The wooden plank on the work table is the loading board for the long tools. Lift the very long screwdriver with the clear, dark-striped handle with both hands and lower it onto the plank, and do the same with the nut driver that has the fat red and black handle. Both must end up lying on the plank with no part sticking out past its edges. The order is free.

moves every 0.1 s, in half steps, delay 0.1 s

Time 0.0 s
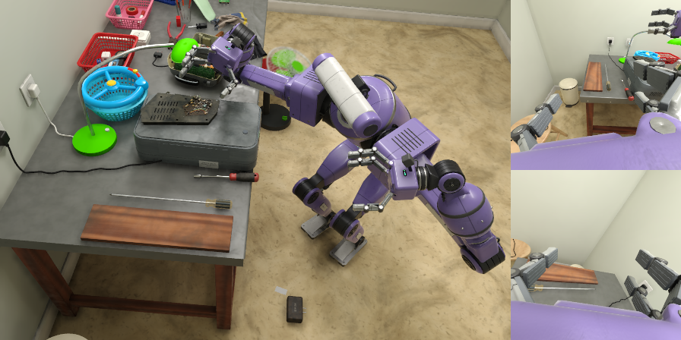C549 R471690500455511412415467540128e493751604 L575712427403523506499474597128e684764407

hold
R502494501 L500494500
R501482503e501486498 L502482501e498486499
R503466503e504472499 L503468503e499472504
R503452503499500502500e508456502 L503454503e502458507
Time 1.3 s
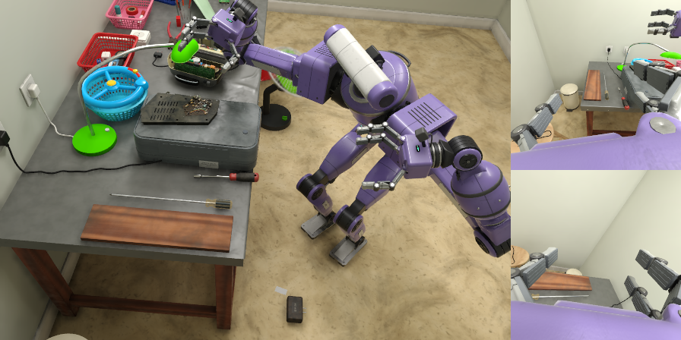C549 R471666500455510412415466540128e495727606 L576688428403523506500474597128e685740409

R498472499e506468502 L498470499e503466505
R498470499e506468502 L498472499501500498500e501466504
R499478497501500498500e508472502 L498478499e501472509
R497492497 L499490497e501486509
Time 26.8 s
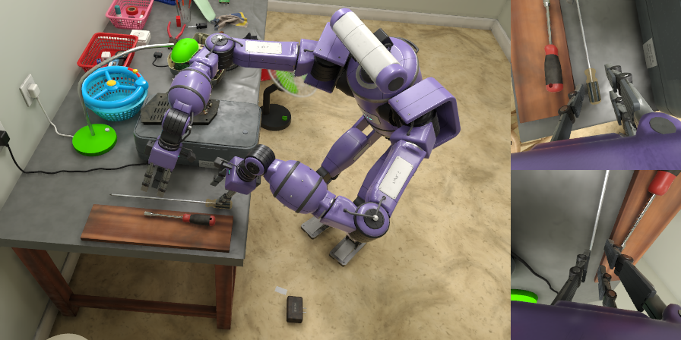C549 R433766462467591475495472404022e480700557 L488765457457588521505479598046e588730408

hold
R502512501 L500512500
R503524499 L500524500499500497500
R501534498 L500534500
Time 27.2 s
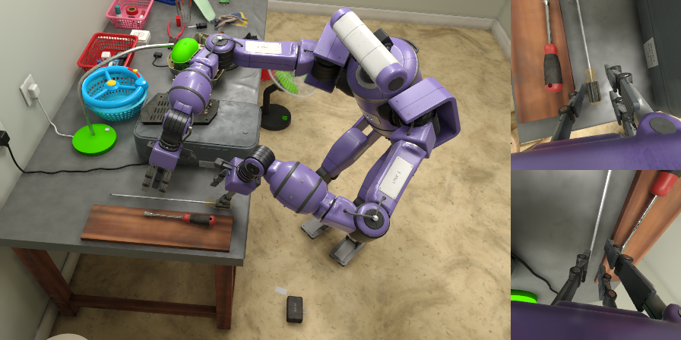C549 R433769462467591475495472404022e480701557 L488768457457588521505479598046e588731409

R498536499 L500538500500500500500
R500538500 L502538501
R503532499 L500532500
R502522501 L500522500
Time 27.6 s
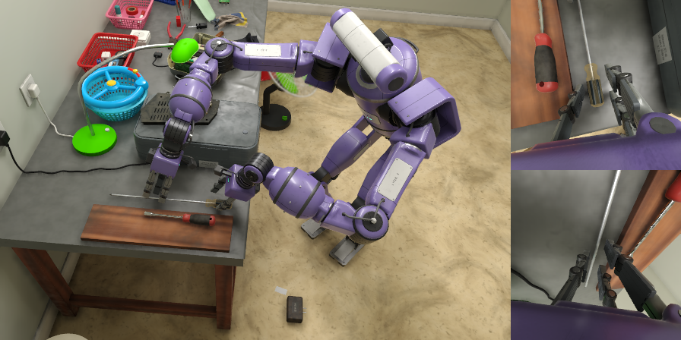C549 R433776462467591475495472404022e480704556 L488775457457588521505479598046e589735409

R499514502 L502514501
hold
R500502500
L498500499
hold
R500500500501500498478 L500500500500500500487
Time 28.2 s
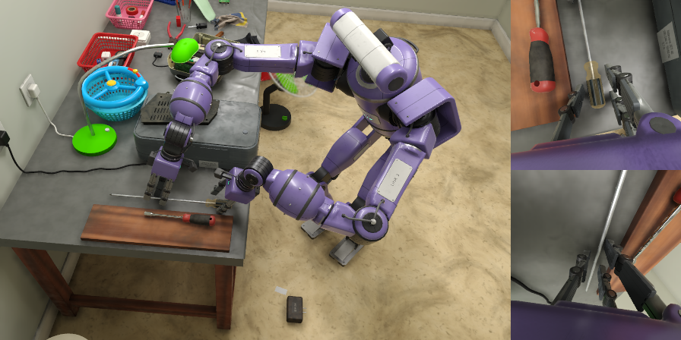C549 R433778462467591475495472404022e480705556 L488777457457588521505479598046e590736410

hold
R500500500500500500500
hold
hold
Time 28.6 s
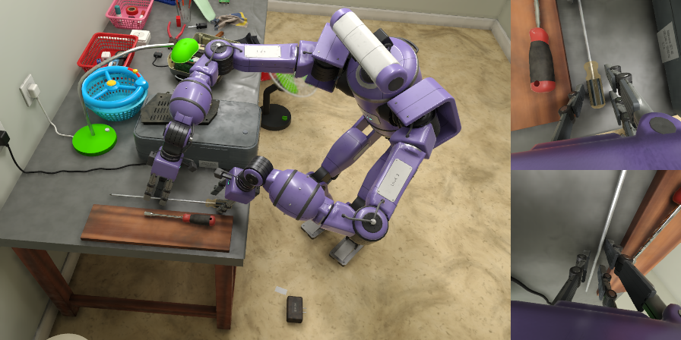C549 R433778462468591476495472404017e480705556 L488777457457588521505479598034e590736410

hold
hold
hold
hold
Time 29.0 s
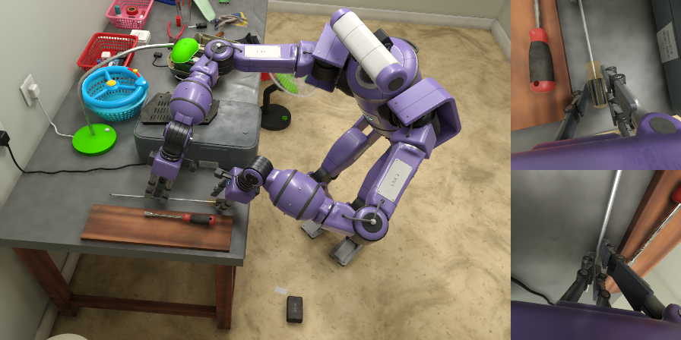C549 R433778462468592476493472404004e480705555 L488777457457588521505479598033e590736410

hold
R500502500 L501500498500500500487
hold
hold
hold
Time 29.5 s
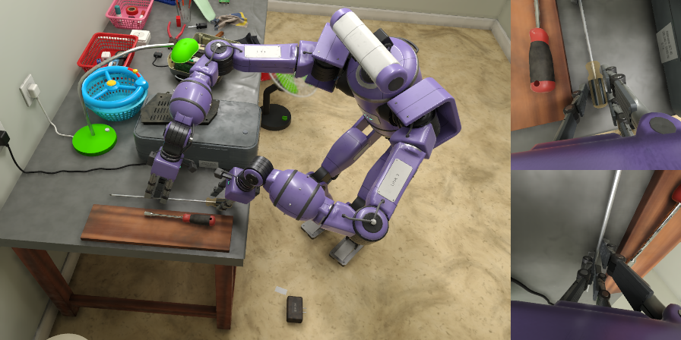C549 R433778462468591476493472404004e480705555 L488777457457588521505479598029e590736410

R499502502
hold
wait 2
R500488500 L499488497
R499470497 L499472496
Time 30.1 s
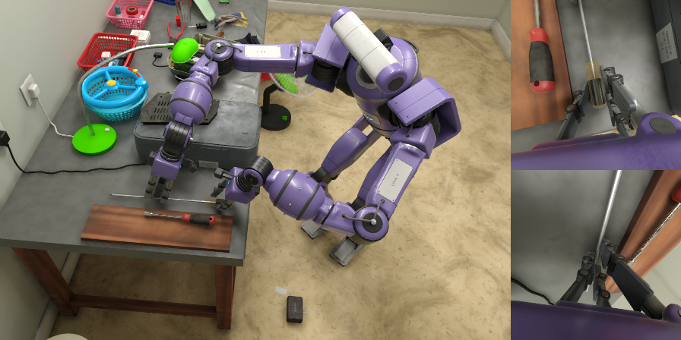C549 R433778462468591476493472404004e480705555 L488776457457588521505479598028e590736410

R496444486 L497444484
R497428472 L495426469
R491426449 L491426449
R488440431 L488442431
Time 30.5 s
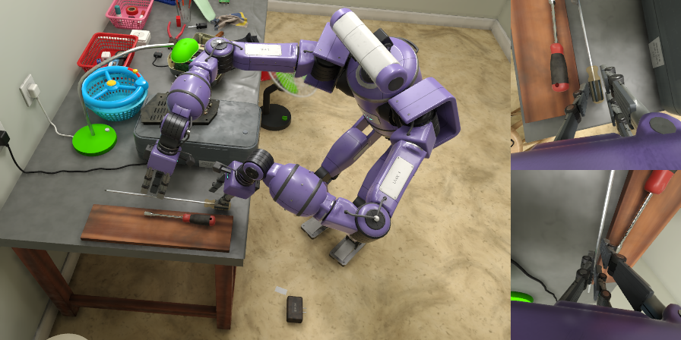C549 R432764456468591475495472404005e480701550 L487762451457588521505479598025e589728407

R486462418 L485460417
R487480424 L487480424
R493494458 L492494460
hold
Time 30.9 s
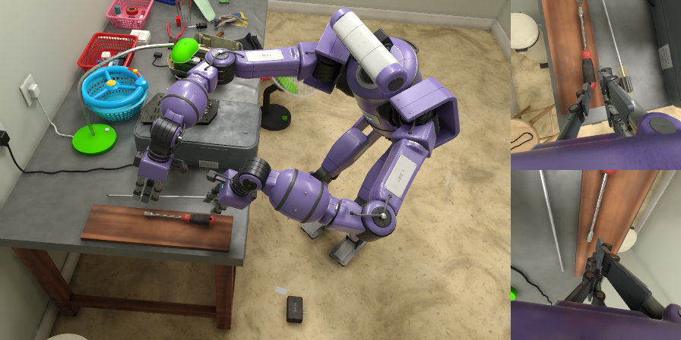C549 R429758442469592476495473404000e482700534 L484757437458588522505479598020e590724405

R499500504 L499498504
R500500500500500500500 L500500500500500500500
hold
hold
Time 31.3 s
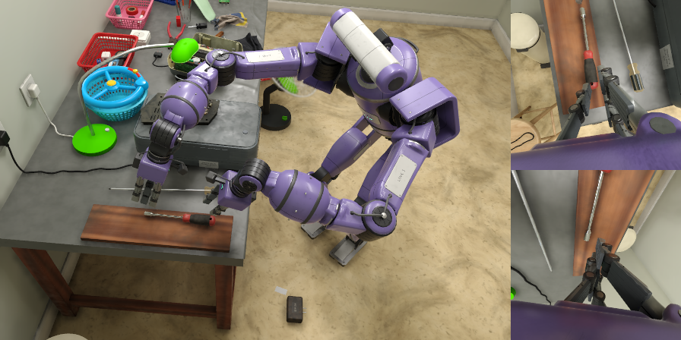C549 R429758442468592476495473404000e482700534 L484757436458588521505479598020e590724405

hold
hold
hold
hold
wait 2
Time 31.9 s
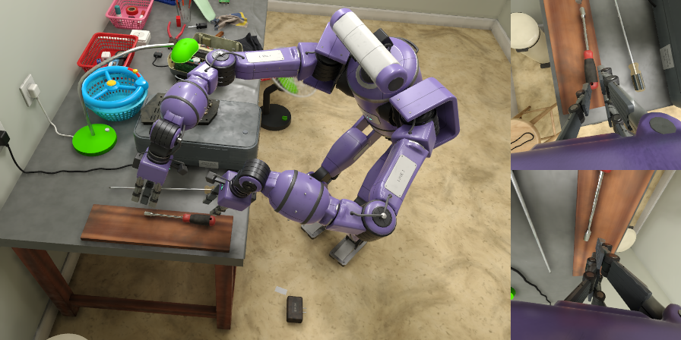C549 R429758442468592476495473404000e482700534 L484757437458588521505479598020e590724405

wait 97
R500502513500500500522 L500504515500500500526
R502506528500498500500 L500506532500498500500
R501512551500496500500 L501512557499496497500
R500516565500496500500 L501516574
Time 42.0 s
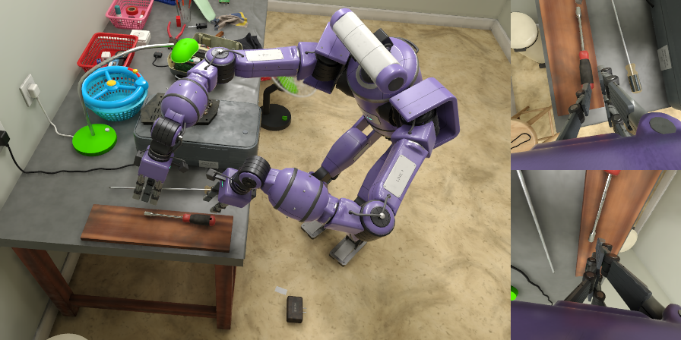C549 R429759448468592476496473404000e481700541 L484758443458588521503479598020e588725407

R500520573500494500500 L501518582501496498500
R500518573500494500500 L500518584501496498500
R500518573500494500500 L500518584501496498500
R501522570 L501522582501496498500
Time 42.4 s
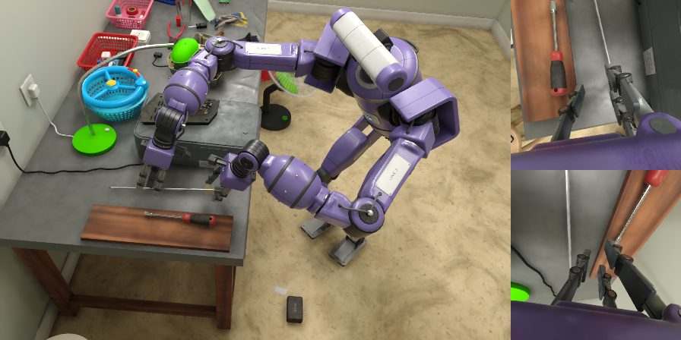C549 R429763464469591474500473404022e480700558 L484762461459589519500479598046e582728412

R501536555498496499500 L501536563501496498500
R501550536 L502550540
R499554516 L500554519
R499548502 L500548506500500500500
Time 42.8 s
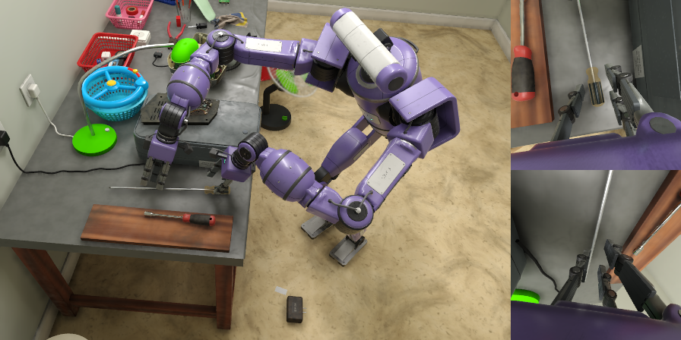C549 R430773472469591473502472404022e481703566 L484772472459589518498479598046e580733416

R500534500 L501534498
R502522501 L501520498
R500508500 L500508500
hold
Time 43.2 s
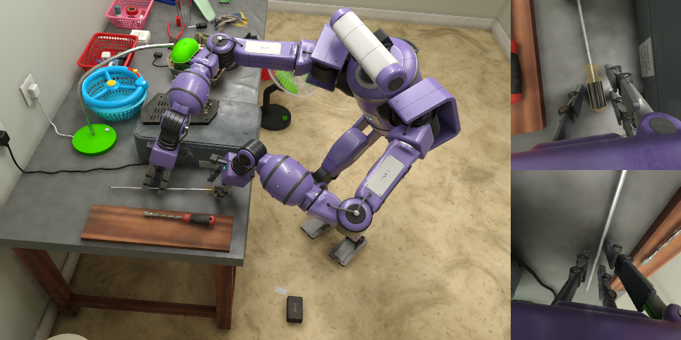C549 R430778472469591473502472404022e481705565 L484777472459589518498479598046e580736416

hold
hold
R500502500500500500478 L500500500500500500487
hold
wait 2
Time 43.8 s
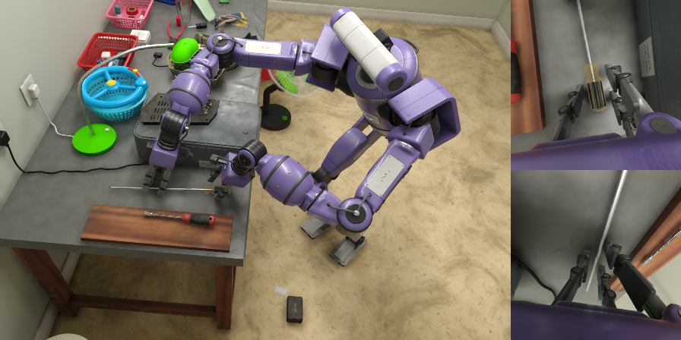C549 R430778472469591473502472404008e481705565 L484777472459589518498479598045e580736416

hold
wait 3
L501500498500500500487
hold
R499502502502498501500
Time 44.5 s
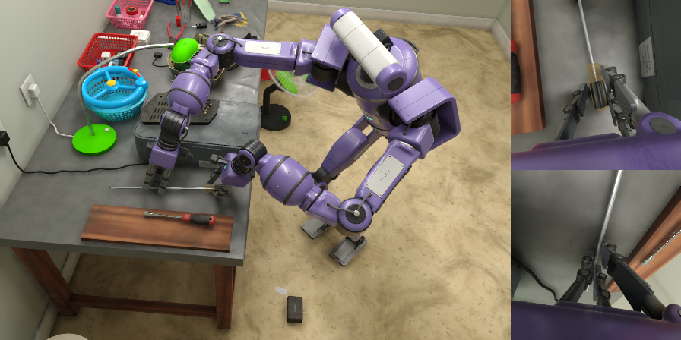C549 R430778472469591473501472404005e481705565 L484777472459589518498479598033e581736416

L500500500
hold
hold
hold
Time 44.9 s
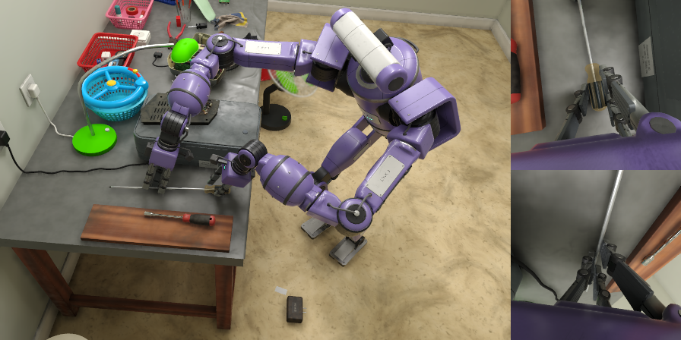C549 R430778472469591473501472404004e481705565 L484777472459589518498479598026e580736416

hold
R498488499 L499488497500500500490
R499472496 L498470493
R499446483 L498444479
R498430466500498500500e498474474 L498428460500502500500
R496430446500500500500 L497430438500504500500
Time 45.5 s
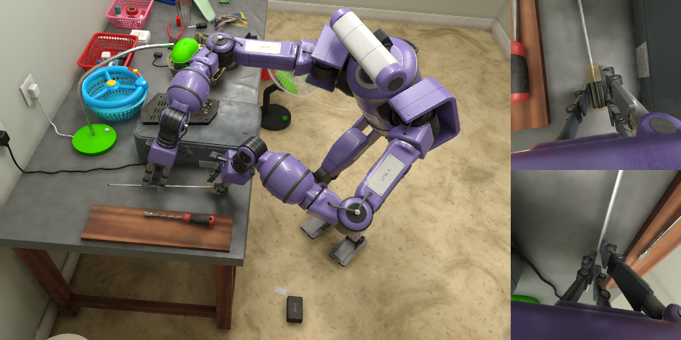C549 R429770470469591473500472404004e480701562 L484769469459589518498479598026e580731414

R495442431 L495442423500504500500
R496460421500500500500 L495460412498504499500
R496472415500500500500 L495472406498504499500
R495486412500500500500 L495488404500504500500
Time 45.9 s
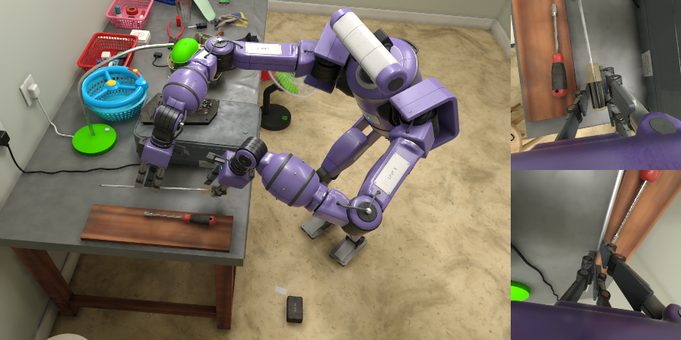C549 R428759454469592475497472404004e480700545 L483758452460589520501479598026e584724409

R495498412499500502500 L494500401500504500500
R494516414499500502500 L495518406498504499500
R494530420 L494530414498504499500
R496544440500498500500 L496544434
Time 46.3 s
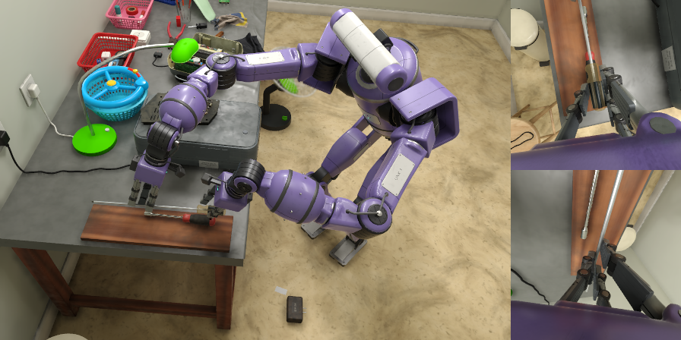C549 R427760436468592476494473404005e485703523 L482759431460589522504478598026e588724406

R498548460 L498548455498502499500
R500540481 L498540479
R500528494498496499500 L501526492
R500514500 L501512498
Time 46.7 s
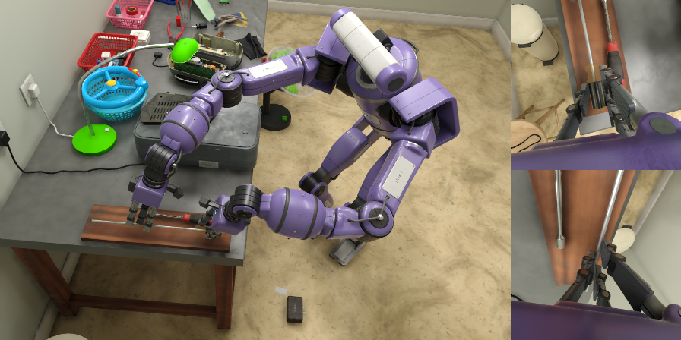C549 R427769428467591477493473404004e489708515 L481768423460589522505478597026e589727407

L500502500
hold
hold
R500510500 L500510500
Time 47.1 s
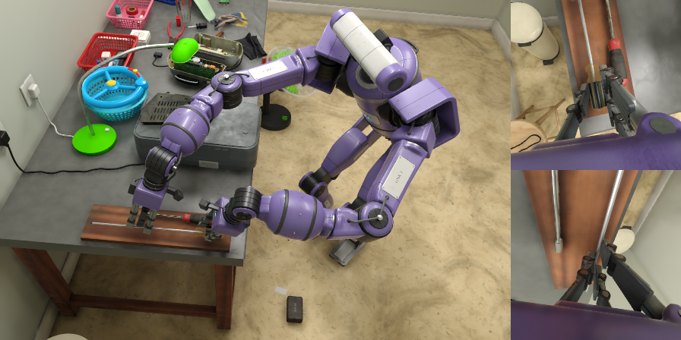C549 R427770428467591476493472404004e488708516 L481769423460589521505479598026e589727407

R500520500 L501520498
R502522501 L501522498
R501514503 L500514500
R501506503
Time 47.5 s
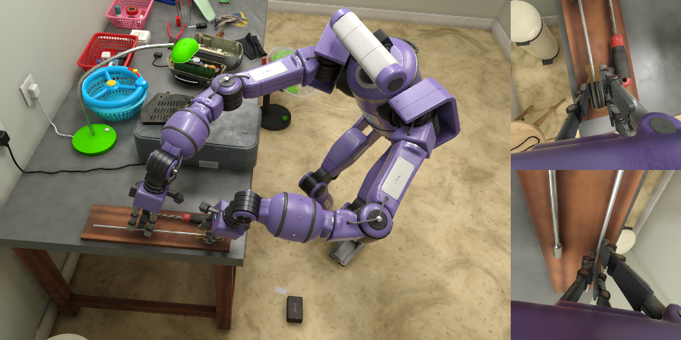C549 R427774428467591476493472404005e489710515 L481773423460589522505479598026e589729407

hold
R500502500
hold
hold
R500502500500496500516
hold
R500500500
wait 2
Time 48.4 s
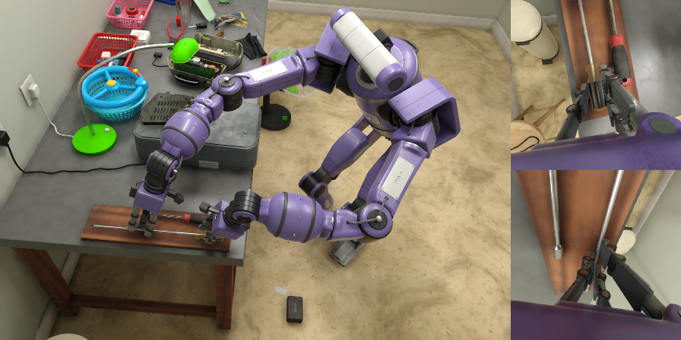C549 R427774428467591476493472404006e489710515 L481773423460589521505479598026e589729407

L500502500
hold
hold
R500500500 L500502500498500499510
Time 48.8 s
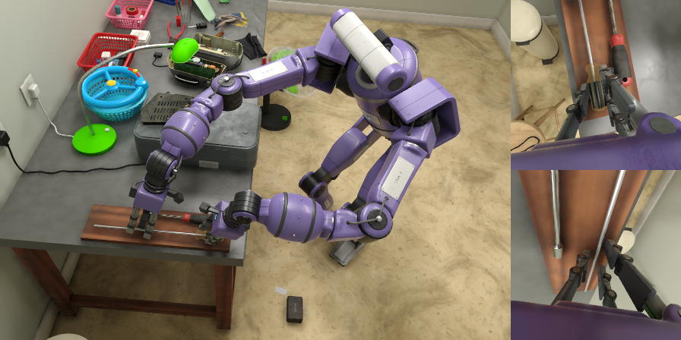C549 R427774428468591475495472404022e489710516 L481773423460589521505479598026e589729407

L500502500498500499509
hold
hold
hold
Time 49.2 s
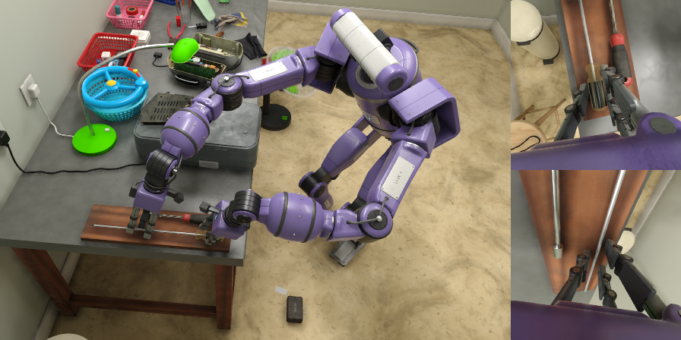C549 R427774428468591475495472404022e489710516 L481773423460589521505480598036e589729407

hold
hold
hold
L499498502502500501511
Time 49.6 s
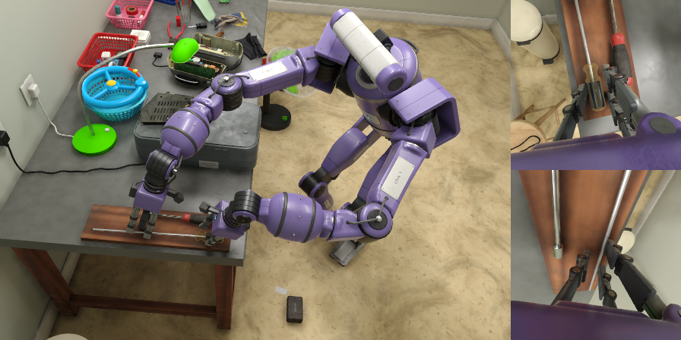C549 R427774428468591475495472404022e489710516 L481773423460589521505480598035e589729407

hold
L500500500
hold
hold
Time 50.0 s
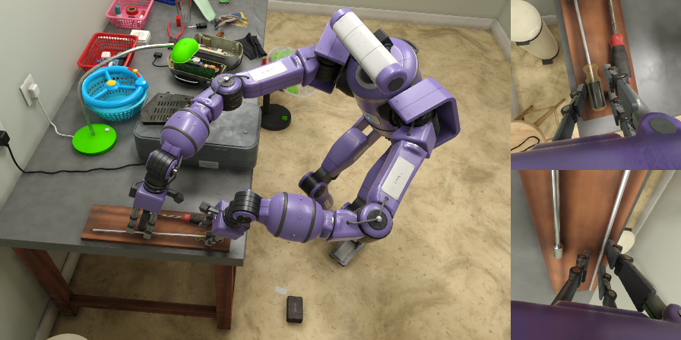C549 R427774428468591475495472404022e489710516 L481773423460589521505479598046e589729407

hold
R500498500 L500498500
R500486500 L500488500
R500470500 L500470500
R501446503 L502444501
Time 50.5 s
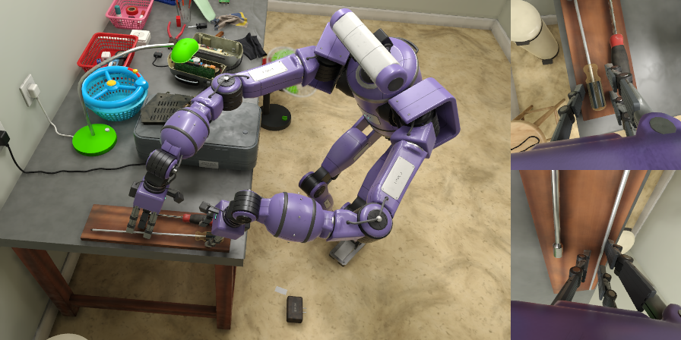C549 R427772428468591475495472404022e488709516 L481771423460589521505479598046e589728407

R503426503 L506426502
R508414507 L513414506
R515414513 L524414512
R522422522 L538422519
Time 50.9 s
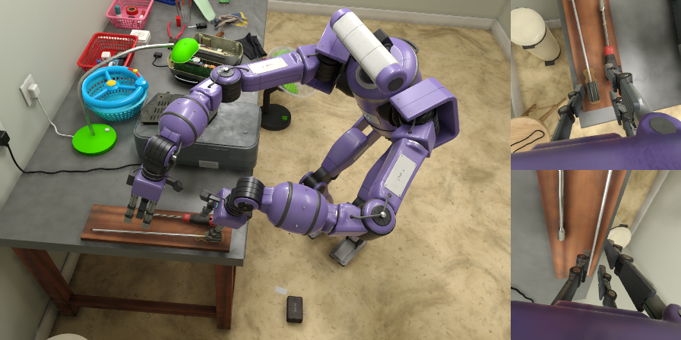C549 R428756429468591475495472404022e487700520 L483755424460589521505479598046e590719404

R531436527 L553436525
R534458530 L560458530
R534476530 L557478527
R526492523 L542492520
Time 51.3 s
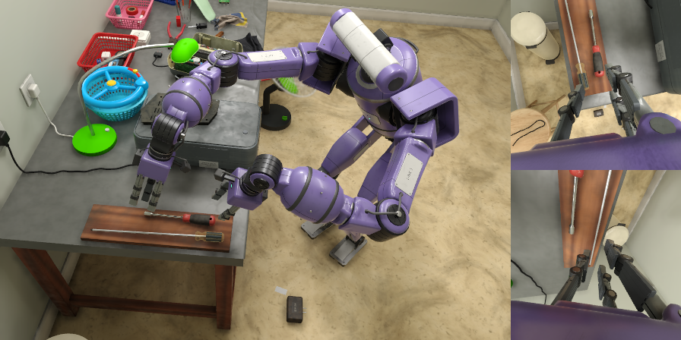C549 R435744435467591475495472404022e483694530 L495742429460589521505480598046e598716400

R514498515 L527498515501502498500
R506502506 L513502506
hold
L500502500
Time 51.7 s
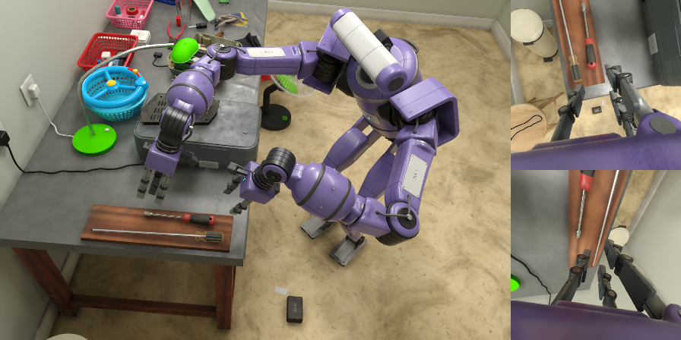C549 R438743438468591475495472404022e483694533 L500742432460589521506480598046e601716399

hold
hold
hold
hold
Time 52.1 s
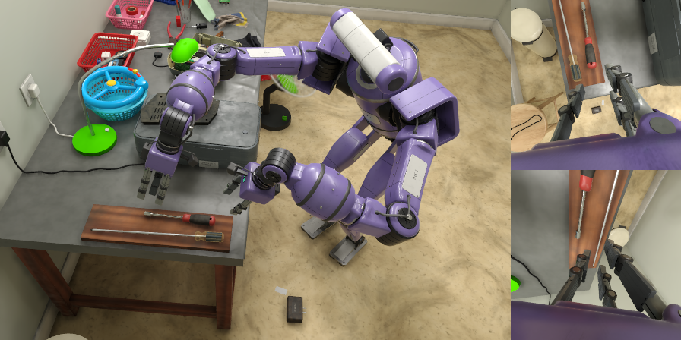C549 R438743438468591475495472404022e483694533 L500742432460589521506479598046e601716399

hold
hold
hold
hold
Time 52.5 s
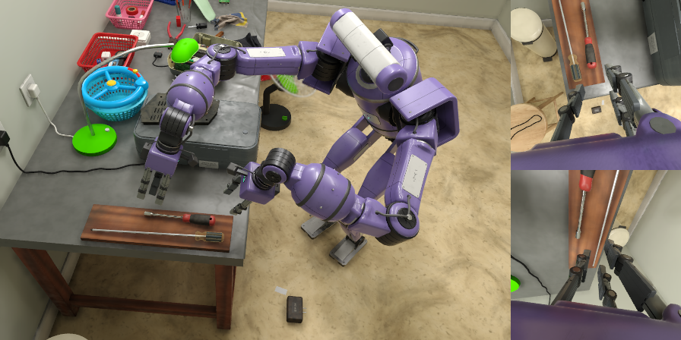C549 R438743438468591475495472404022e483694533 L500742432460589521506479598046e601716399

done
